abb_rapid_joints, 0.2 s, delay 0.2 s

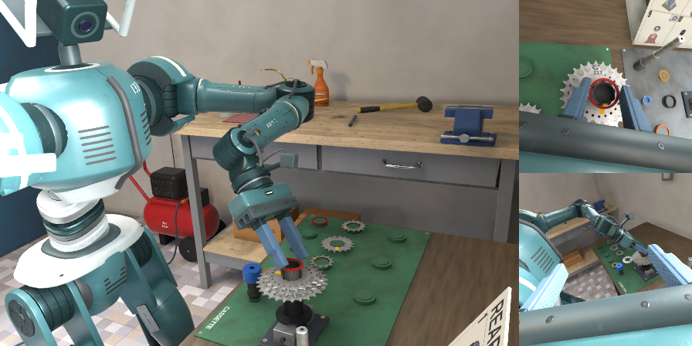R joints 13 43 53 128 -48 98 -13, 266 -289 389, 32 93 -19, 94 -34 -6, 110. L joints 84 23 -94 113 42 -70 -95, 488 -30 149, 61 -29 -74, -28 -95 15, 39. Torso joints 433. Base. Camera 792 -633 536, -47 82 -33, 88 48 -7
T_ROB_R: MoveAbsJ [12.7,42.6,52.8,128.1,-47.9,98.1,-12.5], vmax, fine, tool0;
T_ROB_R: g_MoveTo 110.0;
T_ROB_L: MoveAbsJ [84.2,22.7,-93.7,112.5,42.3,-70.4,-94.6], vmax, fine, tool0;
T_ROB_L: g_MoveTo 39.5;
Set_torso [432.8];
Set_base [0.0,0.0,0.0];

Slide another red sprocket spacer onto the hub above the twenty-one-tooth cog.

T_ROB_L: MoveAbsJ [85.6,19.6,-95.2,111.6,42.1,-75.0,-94.8], vmax, fine, tool0;
T_ROB_L: g_MoveTo 31.6;
Set_base [-0.2,0.1,0.0];
